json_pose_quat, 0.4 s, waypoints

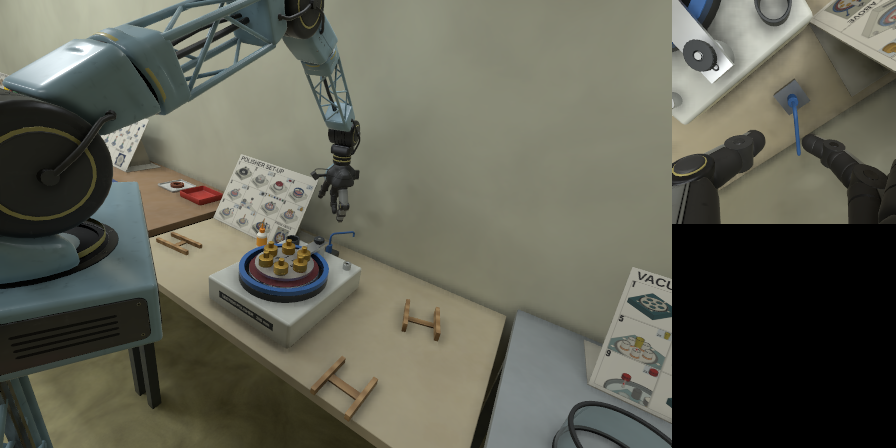R 771 435 194, 6 1 -100, 25 97 2, 41, tips 0 -33 176, 30 125 157, 0 31 178, -30 125 157. Base. Camera 162 -456 630, 52 75 -41, 85 -51 13
{"arm": {"position": [0.771, 0.435, 0.194], "rotation": [0.032, 0.127, 0.991, 0.007], "gripper": 0.041, "thumb": [0.000, -0.033, 0.176], "index": [0.030, 0.125, 0.157], "middle": [0.000, 0.031, 0.178], "ring": [-0.030, 0.125, 0.157]}, "base": [0.000, 0.000, 0.000]}

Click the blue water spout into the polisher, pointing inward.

{"arm": {"position": [0.771, 0.458, 0.083], "rotation": [0.006, 0.105, 0.994, 0.012], "gripper": 0.040}}
